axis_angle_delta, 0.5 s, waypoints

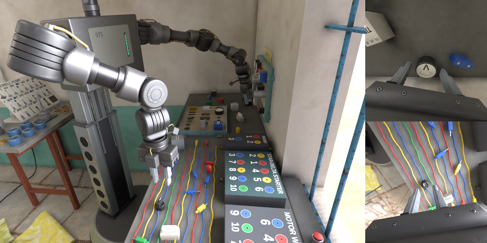R 520 -280 106, 0 0 -100, 99 14 0, 32. L 541 660 31, 21 2 -98, -8 100 0, 72. Base. Camera 872 -696 555, -48 77 -43, 87 49 -8

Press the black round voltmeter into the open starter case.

right position: 0.0 0.0 0.0; rotation: 0.13 0.32 0.94 0.8
left position: 0.0 0.0 -0.1; rotation: 0.82 -0.57 -0.02 0.3; gripper: 4.0
base: 0.0 0.0 0.0
